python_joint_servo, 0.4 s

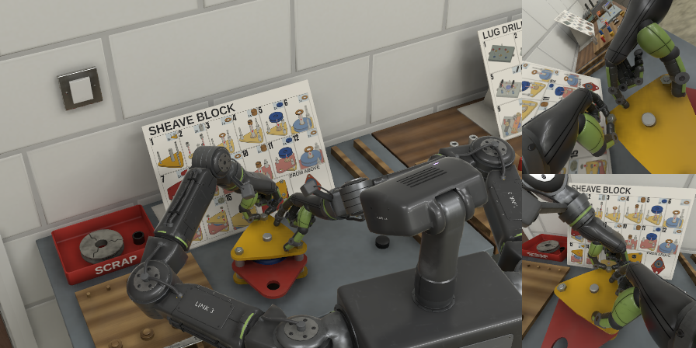R joints 100 16 -89 113 -126 67 -63, 435 131 95, 1 56 -83, 100 3 4, 45, tips 22 6 123, 15 88 124, 7 44 74, -10 40 66, -22 39 60. L joints 84 44 -64 87 102 -78 -28, 519 156 81, 0 -1 -100, -33 94 -1, 5, tips 18 -33 107, 18 -60 109, 7 -45 63, -10 -43 56, -22 -42 51. Torso joints 311. Base. Camera -752 471 1178, 78 -19 -60, -28 -96 -5
right.servo_j([1.743, 0.281, -1.555, 1.977, -2.205, 1.167, -1.100])
right.gripper.move(0.045)
right.move_thumb(0.022, 0.006, 0.123)
right.move_index(0.015, 0.088, 0.124)
right.move_middle(0.007, 0.044, 0.074)
right.move_ring(-0.010, 0.040, 0.066)
right.move_little(-0.022, 0.039, 0.060)
left.servo_j([1.460, 0.767, -1.119, 1.526, 1.778, -1.364, -0.482])
left.gripper.move(0.005)
left.move_thumb(0.018, -0.033, 0.107)
left.move_index(0.018, -0.060, 0.109)
left.move_middle(0.007, -0.045, 0.063)
left.move_ring(-0.010, -0.043, 0.056)
left.move_little(-0.022, -0.042, 0.051)
torso.move(0.311)
base.move(0.000, 0.000, 0.000)

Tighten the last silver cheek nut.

right.servo_j([1.721, 0.271, -1.575, 1.961, -2.183, 1.162, -1.109])
right.gripper.move(0.029)
right.move_thumb(0.017, 0.011, 0.124)
right.move_index(0.011, 0.082, 0.124)
right.move_little(-0.021, 0.039, 0.060)
left.servo_j([1.456, 0.718, -1.101, 1.433, 1.849, -1.450, -0.676])
left.gripper.move(0.000)
left.move_thumb(0.019, -0.053, 0.095)
left.move_index(0.022, -0.040, 0.095)
left.move_little(-0.021, -0.041, 0.052)
